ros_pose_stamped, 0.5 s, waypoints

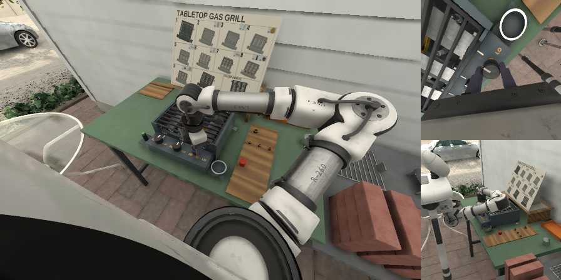R 519 214 980, -1 0 -100, -65 -76 1, 37. Base. Head 24 50. Camera 240 31 1425, 59 26 -77, 41 -91 0
pose: {position: {x: 0.5190, y: 0.2142, z: 0.9801}, orientation: {x: 0.939, y: -0.344, z: -0.003, w: 0.002}}
gripper: {position: 0.0367}
base: {forward: 0.0000, left: 0.0000, turn_left: 0.000}
head: {pan: 0.417, tilt: 0.873}

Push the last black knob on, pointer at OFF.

pose: {position: {x: 0.5190, y: 0.2142, z: 0.9661}, orientation: {x: 0.938, y: -0.347, z: -0.003, w: 0.000}}
gripper: {position: 0.0268}
base: {forward: 0.0000, left: 0.0002, turn_left: 0.000}
